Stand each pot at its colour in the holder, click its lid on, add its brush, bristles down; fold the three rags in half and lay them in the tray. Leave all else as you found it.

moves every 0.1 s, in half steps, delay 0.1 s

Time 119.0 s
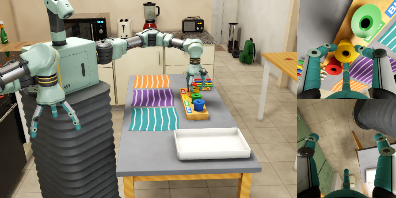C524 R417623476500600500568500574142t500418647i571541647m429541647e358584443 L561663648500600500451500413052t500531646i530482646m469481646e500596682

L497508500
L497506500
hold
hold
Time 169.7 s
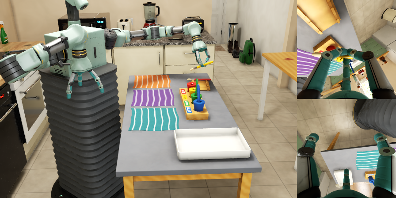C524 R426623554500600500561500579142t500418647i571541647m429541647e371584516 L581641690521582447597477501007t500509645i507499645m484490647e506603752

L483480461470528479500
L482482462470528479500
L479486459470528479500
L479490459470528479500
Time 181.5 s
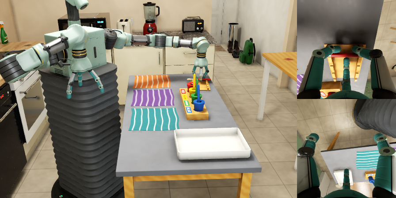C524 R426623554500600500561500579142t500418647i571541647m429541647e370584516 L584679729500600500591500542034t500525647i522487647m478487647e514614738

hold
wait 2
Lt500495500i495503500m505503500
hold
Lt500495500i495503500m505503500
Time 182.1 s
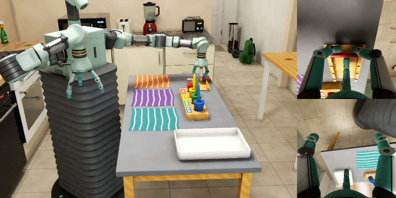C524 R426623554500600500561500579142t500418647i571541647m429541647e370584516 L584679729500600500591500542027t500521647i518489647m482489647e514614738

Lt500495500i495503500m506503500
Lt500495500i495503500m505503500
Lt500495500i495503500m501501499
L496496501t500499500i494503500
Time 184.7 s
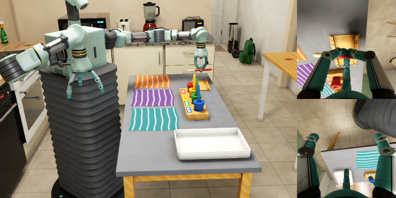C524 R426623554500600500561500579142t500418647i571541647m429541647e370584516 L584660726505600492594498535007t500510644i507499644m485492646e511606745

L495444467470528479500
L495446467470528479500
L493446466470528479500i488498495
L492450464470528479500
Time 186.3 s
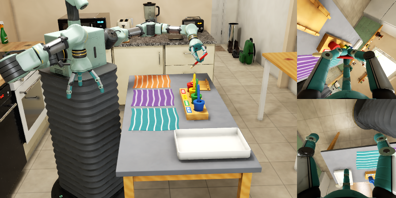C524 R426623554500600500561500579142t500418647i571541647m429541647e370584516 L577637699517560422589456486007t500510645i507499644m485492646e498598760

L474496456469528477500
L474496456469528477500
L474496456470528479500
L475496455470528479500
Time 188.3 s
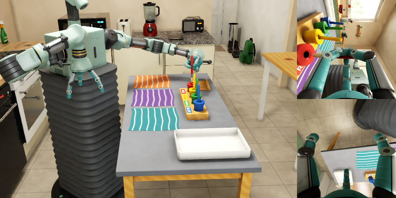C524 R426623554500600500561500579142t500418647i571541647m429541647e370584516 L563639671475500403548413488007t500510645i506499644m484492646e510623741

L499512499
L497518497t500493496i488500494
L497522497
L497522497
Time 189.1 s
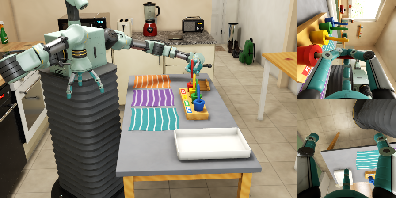C524 R426623554500600500561500579142t500418647i571541647m429541647e371584516 L563646671475500403548413488006t500510644i506499644m484492647e510627738

L494522500
L496520501
L497518500
L497510500
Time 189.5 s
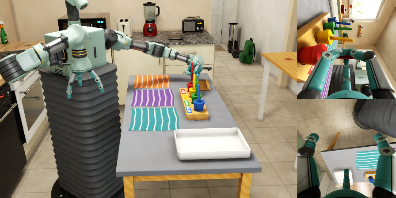C524 R426623554500600500561500579142t500418647i571541647m429541647e371584516 L563650671475500403549413488006t500510644i506499644m484492647e511629736

hold
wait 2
Lt500497498i494500497m507505496
Lt500499500i499500500m501500500
Lt500501500i501499500m499499500
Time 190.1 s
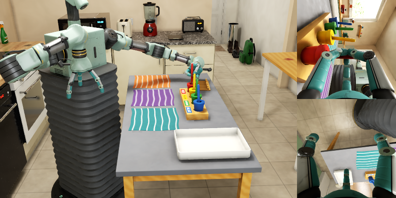C524 R426623554500600500561500579142t500418647i571541647m429541647e371584516 L563651671475500403548413488007t500510644i506499644m484491647e511629735

Lt500503500i502499500m498499500
Lt500504500i503498500m498499500
Lt500509501i511493501m494497500
Lt500512501i514490501m493496499
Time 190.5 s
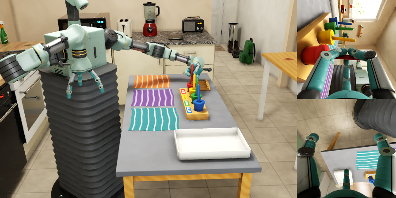C524 R426623554500600500561500579142t500418647i571541647m429541647e371584516 L563651671475500403548413488014t500514645i509497644m481490647e511629735

Lt500511501i512491501m496497499
Li507494502m499499500
Li503497501
hold
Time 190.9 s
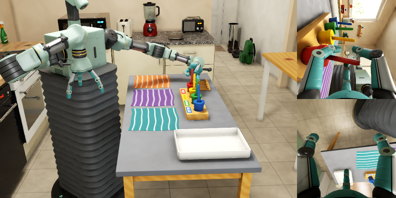C524 R426623554500600500561500579142t500418647i571541647m429541647e371584516 L563651671475500403548413488037t500526646i522487646m476486647e511629735

hold
L497494508t500508501i507496501m494496500
L501488518
L504482537t500506500i505497500m495497500
L506476548
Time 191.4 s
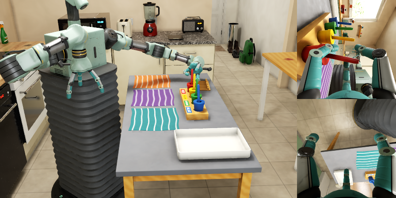C524 R426623554500600500561500579142t500418647i571541647m429541647e371584516 L564650674475500403548413488051t500534647i529483647m471483647e511628735

L509474557
L509472557
L506476548
L503482536
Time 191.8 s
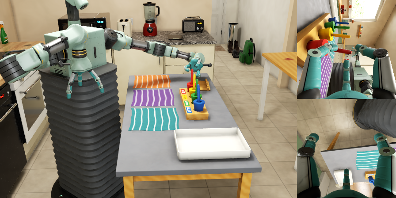C524 R426623554500600500561500579142t500418647i571541647m429541647e371584516 L566647684475500403548413488052t500534646i529483647m471483647e513626734

L499486520
hold
L496494501
hold
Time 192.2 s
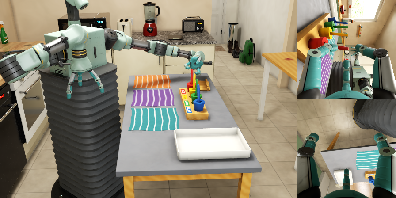C524 R426623554500600500561500579142t500418647i571541647m429541647e370584516 L567645686475500403548413488052t500534646i529483647m471483647e515625732

hold
hold
B499502501
B495509505
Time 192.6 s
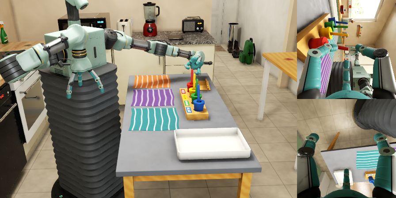C524 R426623554500600500561500579142t500418647i571541647m429541647e371584516 L567645687475500403548413488052t500534646i529483647m471483647e515625732

B489518510
B482527515
B477536520
B472544524
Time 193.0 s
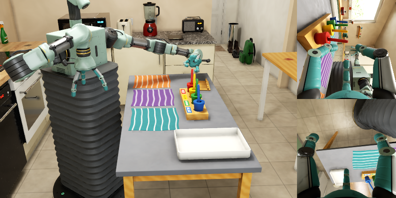C524 R430623567500600501558500582142t500418647i571541647m429541647e377584527 L566645705479500402549413489052t500534646i529483647m471483647e512625749

B468550527
B465554530
B463557532
B462558533
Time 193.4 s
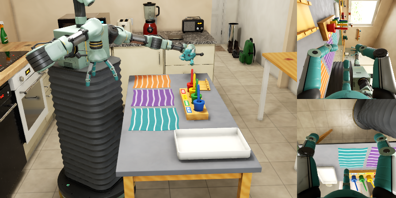C524 R440623598500600500550500586142t500418647i571541647m429541647e390584552 L563645746487500401550413494052t500534646i529483647m471483647e506625785

B462557533
B463555532
B466552529
B470548526
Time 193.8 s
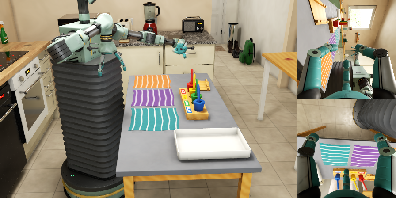C524 R446622630500600500542500591142t500418647i571541647m429541647e401584580 L556646790497500400550413499052t500534646i529483647m471483647e495625822

B474541522
B479533518
B485524514
B491514509
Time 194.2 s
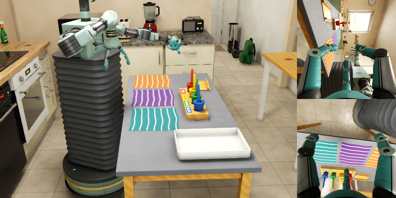C524 R449622650500600500537500593142t500418647i571541647m429541647e406584597 L550646816502500400550413501052t500534646i529483647m471483647e487625844

hold
hold
hold
hold
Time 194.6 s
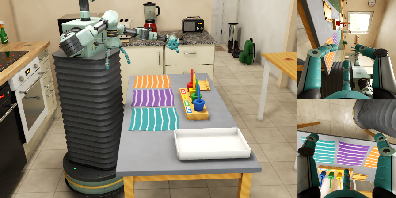C524 R450623650500600500537500593142t500418647i571541647m429541647e406584599 L549645816503500400550413501052t500534646i529483647m471483647e486625846

hold
hold
hold
hold
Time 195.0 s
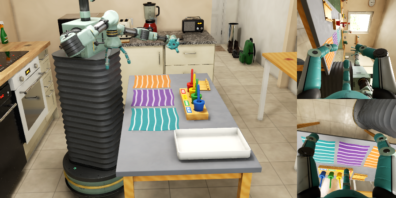C524 R449622652500600500537500593142t500418647i571541647m429541647e407584599 L548645818503500400550413502052t500534646i529483647m471483647e486625846

hold
R498502504500498500500t500506500i495497500m505497500 L493498490504498502500t500501500i501499500m499500500
R501504516500496500500t500512500i490494500m510494500 L491498484507496502500
R504510534500490500500t500511500i490494500m510494500 L488500475513490505500
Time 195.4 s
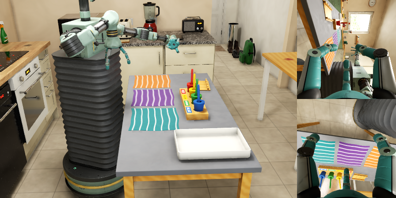C524 R450623652500600500536500593134t500425647i565538647m435537647e408584599 L548646816503502400551414500053t500535646i530483647m470483647e484625849

R508514544500488500500t500509499i491495499m509495499 L486498464518486508500
R510520553500484500500t500506500i491495500m509495500 L485498454521482511500
R511522557501482499500t500505500i490495500m510495500 L484498447524480511500
R513524561501482499500t500506500i490494500m510494500 L484500441525478513500
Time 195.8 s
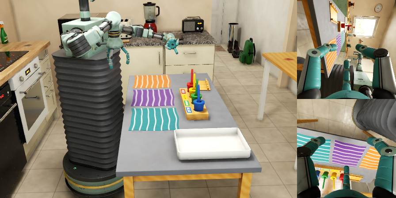C524 R452626661500600500528501596109t500435647i553531647m447531647e417585603 L547647810511513402555417495054t500535646i530482647m470483647e472619860

R514524563501482499500t500507500i490494500m510494500 L484500441526478514500
R514524563500482500500t500508500i490494500m510494500 L483502443526478514500
R514524563500482500500t500508500i490494500m510494500 L483502443526480514500
R512522564500480500500t500508500i490494500m510494500 L482502444525480513500
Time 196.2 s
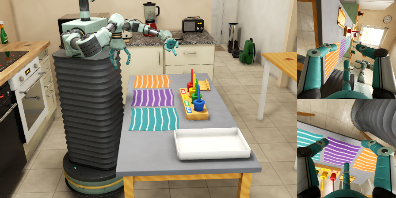C524 R455631671500600500517500598084t500445647i541524647m459524647e429588608 L545648800521529407563423490054t500535646i530482647m470483647e465609867

R512522564501482499500t500508500i490494500m510494500 L483502443526480511500
R511524563501482499500t500508500i495497500m505497500 L482502444526480511500
R513524561501482499500t500512500i495497500m505497500 L483502443528480513500
R513524561500480500500t500512500 L483500443526480514500
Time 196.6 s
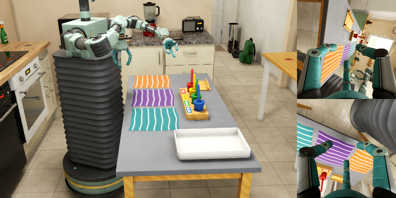C524 R457635682500600500506500600063t500456647i532519647m468519647e441590616 L542650790529545415570430486054t500535646i530482647m470483647e463603868

R514522563500480500500t500503499i494496498m506496498 L484500444525480513500
R514522563500482500500t500513496i481489493m519489493 L486502443525480513500
R514522563501482499500t500505499i495497499m505497499 L486502443525480513500
R514524563501482499500t500514497i489494496m511494496 L486502443525480513500
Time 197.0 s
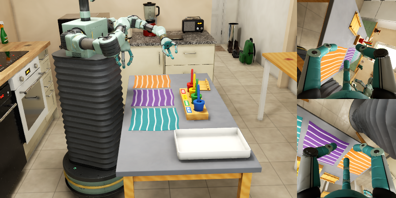C524 R460639693500600500495500600035t500468644i519511643m481511643e450593625 L540651781533559427577438484054t500535646i530482647m470483647e465604867

R513524561501482499500t500497502i511506503m489506503 L486502443525478513500
R511524563500482500500t500495502 L486502443526478511500
R512522564500482500500 L489502443528478513500
R512522564501480499500 L489502443528478513500
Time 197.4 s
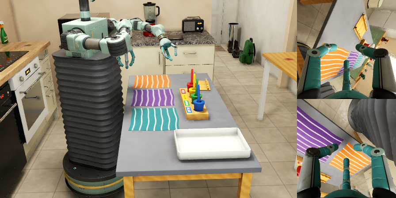C524 R463644704500600499485500599051t500466646i529516646m471516646e458595636 L538652772536572441583446485054t500535646i530482647m470483647e473610862

R514522563501480499500 L489504443528478513500
R513524561501480499500 L487504441526478511500
R513524561500482500500 L487502441526480511500
R513524561500482500500 L487502441525480513500
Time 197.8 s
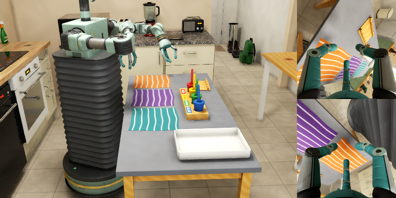C524 R466648715500600500473500596053t500465646i530517646m470517646e464597646 L536654763537583457588454488054t500535646i530482647m470483647e485616851

R514522563501482499500 L486504443526480514500
R514522563501482499500 L484504441526480514500
R514522563501482499500 L484504441528480513500
R512522564501482499500 L486504440528480513500
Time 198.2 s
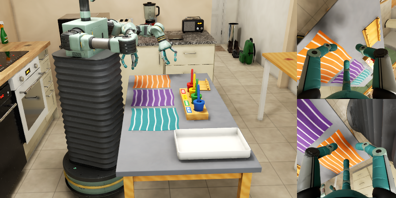C524 R469652726500600500463500593053t500465646i530517646m470517646e469599656 L534655753534591474593463492054t500535646i530482647m470483647e498617835

R511524563500482500500 L487504441528480513500
R511526560500482500500 L487506444525480513500e553466395
R512528554501482499500 L487510450525482513500e544462403
R509534546501486499500 L489520458521484508500e534462421
